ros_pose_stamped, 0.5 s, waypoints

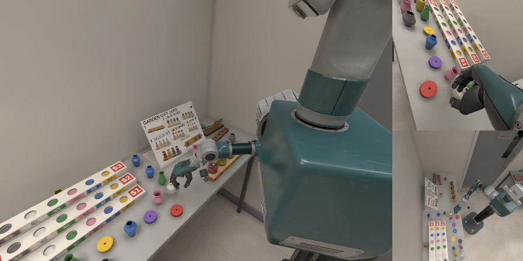R 352 -268 130, 3 -1 -100, 99 16 3, 19, tips 15 30 124, 24 64 125, 6 64 125, -10 40 66, -21 39 60. Base. Camera 196 294 780, 15 -84 -53, -98 -19 3
pose: {position: {x: 0.3525, y: -0.2683, z: 0.1302}, orientation: {x: 0.647, y: 0.762, z: 0.008, w: 0.013}}
gripper: {position: 0.0186}
thumb: {thumb_x: 0.0147, thumb_y: 0.0300, thumb_z: 0.1242}
index: {index_x: 0.0241, index_y: 0.0636, index_z: 0.1255}
middle: {middle_x: 0.0059, middle_y: 0.0636, middle_z: 0.1253}
ring: {ring_x: -0.0098, ring_y: 0.0400, ring_z: 0.0660}
little: {little_x: -0.0214, little_y: 0.0389, little_z: 0.0596}
base: {forward: 0.0000, left: 0.0000, turn_left: 0.000}

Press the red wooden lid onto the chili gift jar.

pose: {position: {x: 0.3636, y: -0.2277, z: 0.0900}, orientation: {x: 0.647, y: 0.762, z: 0.006, w: 0.000}}
gripper: {position: 0.0624}
thumb: {thumb_x: 0.0146, thumb_y: 0.0070, thumb_z: 0.1243}
index: {index_x: 0.0241, index_y: 0.0871, index_z: 0.1256}
middle: {middle_x: 0.0059, middle_y: 0.0870, middle_z: 0.1254}
little: {little_x: -0.0216, little_y: 0.0389, little_z: 0.0594}
